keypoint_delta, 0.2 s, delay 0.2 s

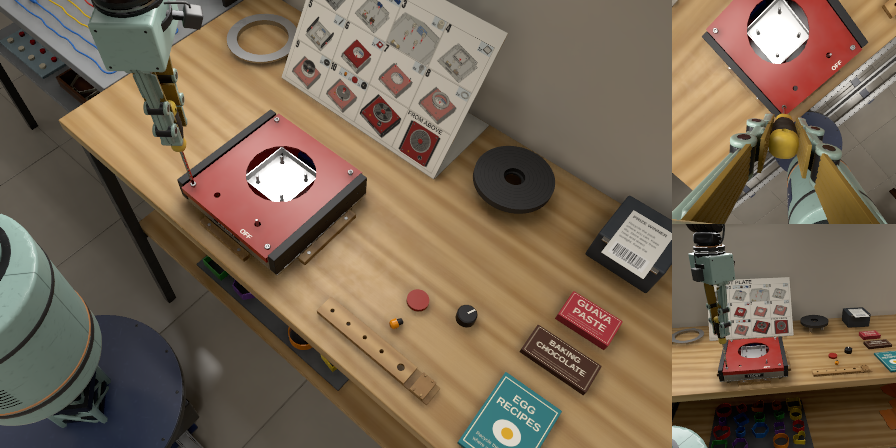R -264 724 664, 0 100 0, -3 0 -100, 30. Base. Camera 947, 0 84 55, 100 0 0

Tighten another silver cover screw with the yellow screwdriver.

R501503502524499479476499516 B500500500
